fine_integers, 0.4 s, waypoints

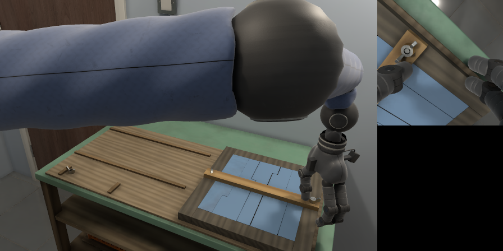R 817 -631 77, 0 -1 -100, -54 -84 1, 71, tips 0 -48 176, 15 45 176, -15 46 177. Base. Camera 133 -842 648, 63 62 -47, 71 -70 1
81725,-63095,7743,30087,-8773,6,7074,0,-4776,17560,1517,4531,17634,-1517,4566,17692,0,0,0

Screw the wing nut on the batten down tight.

82125,-62820,9517,29955,-9245,10,6872,0,-4548,17315,1517,4326,17338,-1517,4362,17396,4,3,3
